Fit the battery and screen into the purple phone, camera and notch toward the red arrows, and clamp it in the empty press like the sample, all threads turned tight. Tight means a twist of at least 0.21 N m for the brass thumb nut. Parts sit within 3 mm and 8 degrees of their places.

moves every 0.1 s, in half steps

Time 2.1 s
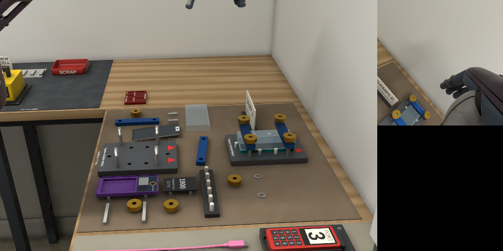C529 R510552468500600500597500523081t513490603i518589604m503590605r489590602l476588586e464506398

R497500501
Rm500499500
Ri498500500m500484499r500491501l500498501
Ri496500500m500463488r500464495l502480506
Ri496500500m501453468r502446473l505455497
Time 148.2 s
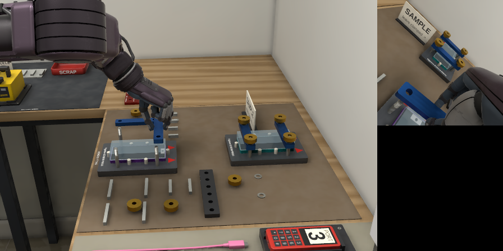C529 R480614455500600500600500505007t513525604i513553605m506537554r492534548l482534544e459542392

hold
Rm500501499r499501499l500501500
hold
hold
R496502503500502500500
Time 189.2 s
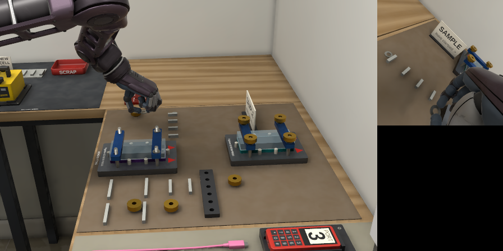C529 R469618477500600501599500510004t515526591i516548592m506537556r491535550l482534545e462537423

R432482418497478501500e497480421
R442492431497480501500e496492437
R458508454498486499500e500506462
R475518473500492500500
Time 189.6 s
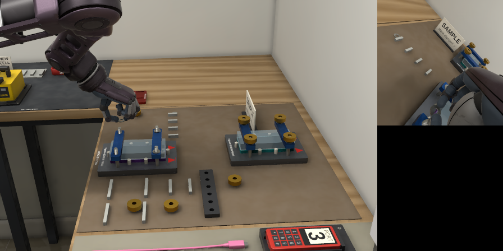C529 R460617466500600500598500522004t515526591i516548592m506537556r491535550l482534545e462535411

hold
R495508496
hold
R497500501
hold
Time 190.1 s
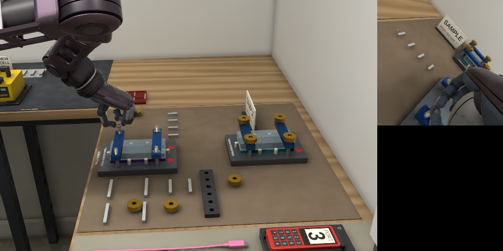C529 R458619464500600500597500523004t515526591i516548592m506537556r491535550l482534545e462537409

hold
hold
R501500503
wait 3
R495502502502500501500
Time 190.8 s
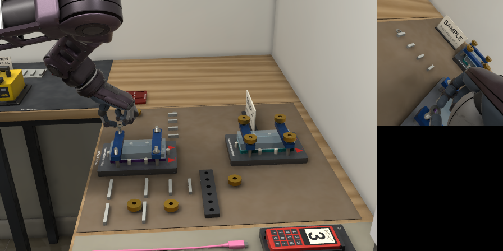C529 R459619464500600500597500523004t515526591i516548592m506537556r491535550l482534545e462537410

R495504502501500503500
R496504500501500503500
R500504500
R501504498
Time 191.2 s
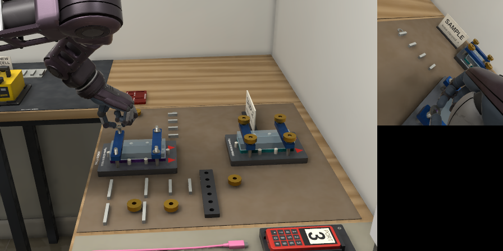C529 R458620464499600501597501523004t515526591i516548592m506537556r491535550l482534545e462538409

R503504499
R500504500
R497504501
R497504501
